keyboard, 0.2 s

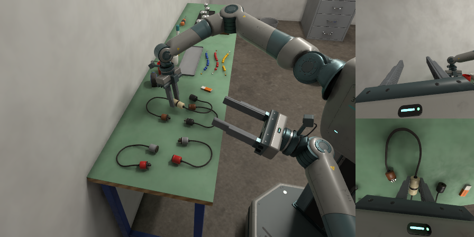R -36 784 948, 15 98 -12, 61 0 79, 31. L 112 458 511, -88 -22 42, 44 -6 89, 80. Camera 829, -2 69 73, 100 3 0

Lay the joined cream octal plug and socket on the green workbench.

R> d1 f13 x31
